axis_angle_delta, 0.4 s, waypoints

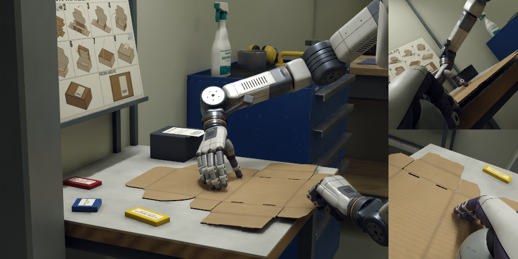R 471 -12 18, -41 7 -91, -2 100 8, 96, tips 17 -14 123, 21 106 124, 4 106 126, -10 107 121, -28 104 102. L 226 75 11, 62 -48 -62, -49 38 -79, 0, tips 21 -44 80, 18 -45 123, 6 -43 74, -10 -41 66, -22 -39 59. Base. Camera -64 1410 477, 40 -89 -22, -91 -41 1

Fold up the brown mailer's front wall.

right position: -0.4 -0.2 -1.0; rotation: -0.06 1.00 0.00 0.7; thumb: -0.5 0.3 0.1; index: 0.0 0.0 0.1; middle: 0.0 -0.2 0.0; ring: -0.5 0.0 0.0; little: 0.0 0.0 0.0
left position: 3.6 0.0 8.4; rotation: 0.62 0.66 0.43 0.5; thumb: 0.0 0.1 0.0; index: -0.1 -0.4 0.1; middle: 0.0 0.0 0.0; little: 0.0 0.0 0.0
base: 0.0 0.0 0.0
